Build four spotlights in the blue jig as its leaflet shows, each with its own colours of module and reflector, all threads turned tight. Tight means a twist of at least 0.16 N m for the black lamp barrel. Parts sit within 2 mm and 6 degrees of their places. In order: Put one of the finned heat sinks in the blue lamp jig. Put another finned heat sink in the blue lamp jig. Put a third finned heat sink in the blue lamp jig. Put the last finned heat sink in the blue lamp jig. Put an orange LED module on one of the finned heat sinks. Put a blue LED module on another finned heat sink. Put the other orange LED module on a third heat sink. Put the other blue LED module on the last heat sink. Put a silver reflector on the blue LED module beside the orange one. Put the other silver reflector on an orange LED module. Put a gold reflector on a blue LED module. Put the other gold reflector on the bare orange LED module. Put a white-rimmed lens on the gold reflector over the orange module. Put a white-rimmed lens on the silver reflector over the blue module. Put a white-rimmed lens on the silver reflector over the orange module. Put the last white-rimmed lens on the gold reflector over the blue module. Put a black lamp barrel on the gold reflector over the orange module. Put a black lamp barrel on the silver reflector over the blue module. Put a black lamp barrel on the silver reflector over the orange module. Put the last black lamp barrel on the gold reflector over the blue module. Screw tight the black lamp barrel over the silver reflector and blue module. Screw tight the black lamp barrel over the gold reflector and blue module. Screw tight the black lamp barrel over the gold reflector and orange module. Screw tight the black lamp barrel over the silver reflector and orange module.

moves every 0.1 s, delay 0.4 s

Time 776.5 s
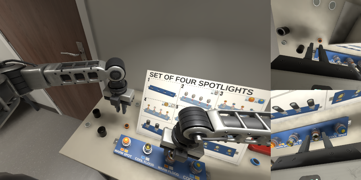C541 R535609284500600500595500467040e605546269 L485599326500600499595500468019e414544312

R534491480495493501504
R543497475495493501500
R547503472495493501500
R548506471495493501500
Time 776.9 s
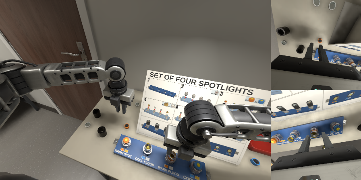C541 R537603282499600498596500470040e607543268 L485599326500600499595500468019e415544312

R548507471496493501500
R548508470496493500500
R547508469496493500500
R547509469496494500500
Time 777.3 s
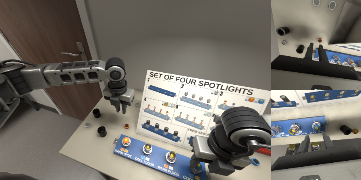C541 R556602272498600491598500481044e620540251 L485599326500600499595500468019e414544312

R546510469497493499500
R545511468497493499500
R540514472497493499500
R533517479498493500500
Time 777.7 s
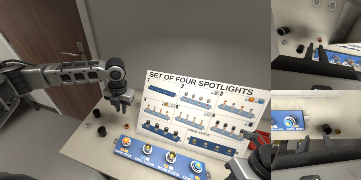C541 R576605259498599485600501491044e629536223 L485599326500600499595500468019e414544312

R522518488498494500500
R511518496499496499500
R504514502
R501507502500499500500
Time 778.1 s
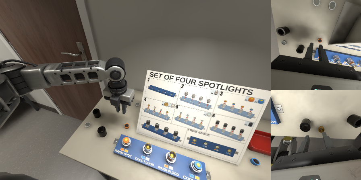C541 R594611246500598481600500500044e628531200 L485599326500600499595500468019e414544312

hold
hold
hold
hold
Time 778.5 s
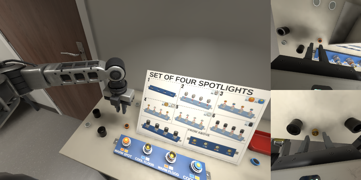C541 R598617245501598480600500505044e627531198 L485599326500600499595500468019e414544312

R499508500
R499515500
R499514500
R500509500
R500504500
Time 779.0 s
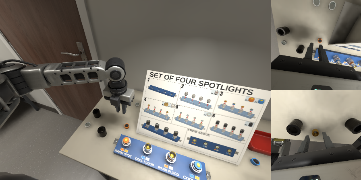C541 R598618245501598480600500506044e627531199 L485599326500600499595500468019e414544312

hold
hold
R500500500500500500476
hold
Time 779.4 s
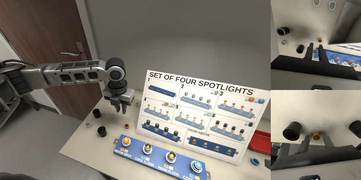C541 R598623245501598480600500506044e628533201 L485599326500600499595500468019e414544312

hold
hold
hold
R500500500500500500493
R500500500500500500504
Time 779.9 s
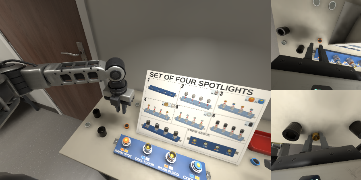C541 R598623245501598480600500506025e628533202 L485599326500600499595500468019e414544312

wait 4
R499488501500501500500
R497475502500503500500
R488467508499505500500
R478467515499508500500
R470471522499509500500
R464476526500509500500e505506543
R461481529500508500500
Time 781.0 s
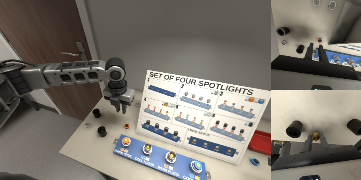C541 R597618245501598480600500504026e627532199 L485599326500600499595500468019e414544312

R460484531500508500500
R459487531500508501500
R459490531500509501500
R461494529500509501500
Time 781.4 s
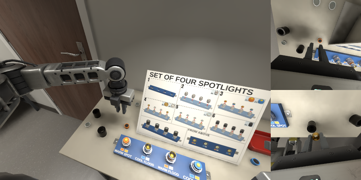C541 R585605254498598479600500492026e629533210 L485599326500600499595500468019e414544312

R465499527501508500500
R473507521501508500500
R482513514500507500500
R491516507500504501500e494506510
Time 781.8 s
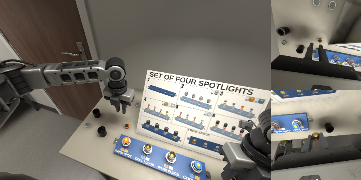C541 R568599267496598479598500480026e627535235 L485599326500600499595500468019e414544312

R497515503501502501500e498505502
R500510501501501500500e500502500
hold
hold
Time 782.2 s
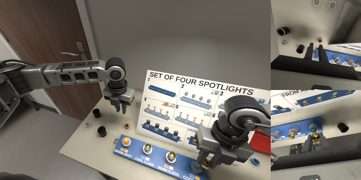C541 R556602276494598480595499469026e621539250 L485599326500600499595500468019e415544312

hold
hold
R500503500
R500505500
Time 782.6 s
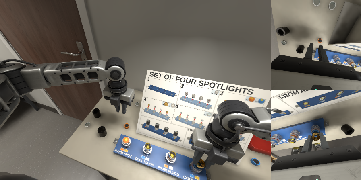C541 R556606277493598481594500467026e620540251 L485599326500600499595500468019e414544312

R500506500
R500505500
R500504500
R500503500
R500502500
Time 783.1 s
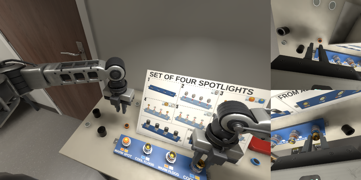C541 R556607277493598480594500467026e620540251 L485599326500600499595500468019e414544312

hold
hold
R500502500500500500515
hold
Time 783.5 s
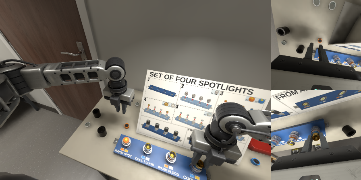C541 R556608277493598481594500467026e620541251 L485599326500600499595500468019e414544312

hold
hold
R500496500 L500500507501500500535
R500489500499501500500 L500500520
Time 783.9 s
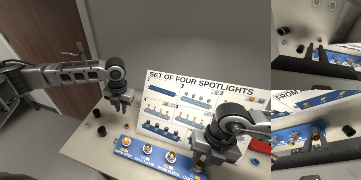C541 R556608277493598481594500467039e620541251 L485599326500600499595500468019e414544312

R500484500498504499500 L501500533500500500500
R501483501497509498500 L502500544
R501482503495513497500 L502500549
R501481506494515497500 L502500549
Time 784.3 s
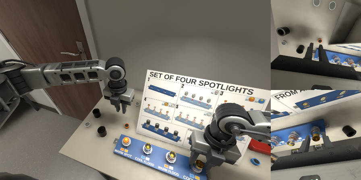C541 R556608277493598481594500467041e620541251 L485599327500600500595500468019e415544312

R501479508494515497510 L501500544
R502477510494516498500 L501500536
R502476512493516498500 L501500526e514495505
R502476513493515498500 L501500517
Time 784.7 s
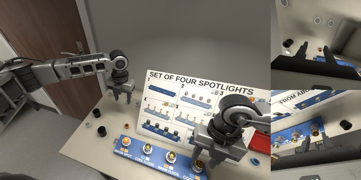C541 R556601277493597477590496456041e620538252 L486599344500600499595500468054e420543315

R502476514493515499500 L500500510
R503476515493516500500
R503476515493516500500
R502476516493515500500
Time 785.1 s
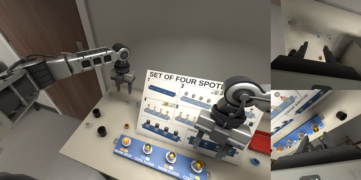C541 R557592281490595470577488437051e619535254 L486599359500600499595500468054e428542317

R502475517494515500500
R502476518494515501500 L500500500
R503476518494515502500
R503477518493515502500
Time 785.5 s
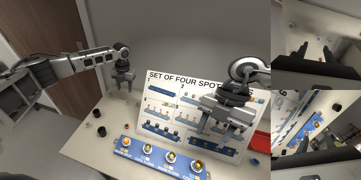C541 R558581288483591463561480423051e618531257 L486599362500600500595500468054e429542318

R502477519494515502500
R502478520494515503500e495491506
R502479520494514503500e495490505
R503479520495514503500
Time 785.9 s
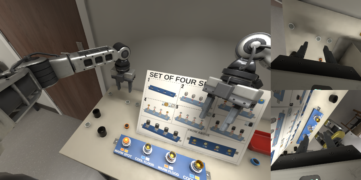C541 R559571295473587459543473414051e616528259 L486599362500600500595500468054e429542318

R503481520495514504500
R502482521495515504500
R502484521495515504500
R502485521496514505500
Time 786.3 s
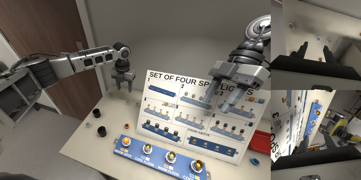C541 R560561304461582459524466409051e614524262 L486599362500600500595500468054e429542318

R503487521497514505500
R503488520497514505500
R502491520497514505500
R502494520497515506500
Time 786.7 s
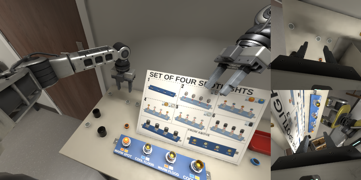C541 R561553312448576463506460409051e611522265 L486599362500600500595500468054e429542318

R502497518498515506500
R502500515498514505500
R501503511499512505500
R500505508499511505500
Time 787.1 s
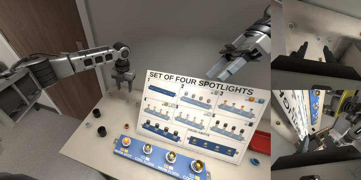C541 R562548321435570471491455411051e609522267 L486599362500600500595500468054e429542318

R500508504499508503500
R500510502500504501500
R500509501500502501500
R500505500
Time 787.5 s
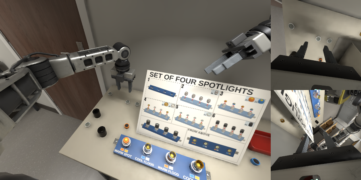C541 R563548328425564483477451416051e611524266 L486599362500600500595500468054e429542318

hold
hold
hold
hold
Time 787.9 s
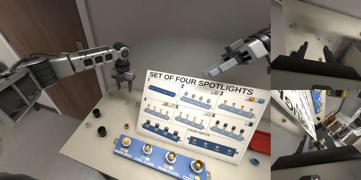C541 R563551329422561489472450418051e613527264 L486599362500600500595500468054e429542318

R500511500
R500522501
R500526502
R500521502
R500515501
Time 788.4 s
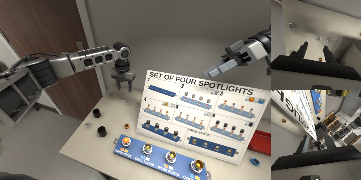C541 R563552329421561489472449418051e613527264 L486599362500600500595500468054e429542318

R501509502
hold
R500501500
hold
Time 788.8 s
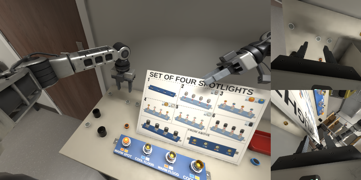C541 R563561329421561489472449418051e613532264 L486599362500600500595500468054e429542318

R500500500500500500460
R500500500500500500460
R500500500500500500460
R500500500500500500482
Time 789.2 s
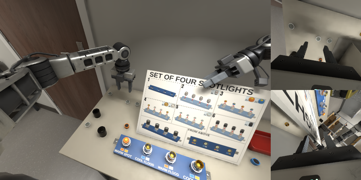C541 R563563330421561489472449418051e612533264 L486599362500600500595500468054e429542318

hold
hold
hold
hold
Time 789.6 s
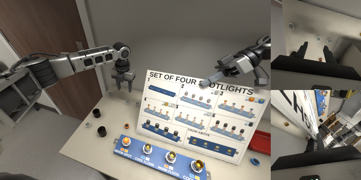C541 R563563330421561489472450418008e613533264 L486599362500600500595500468054e429542318

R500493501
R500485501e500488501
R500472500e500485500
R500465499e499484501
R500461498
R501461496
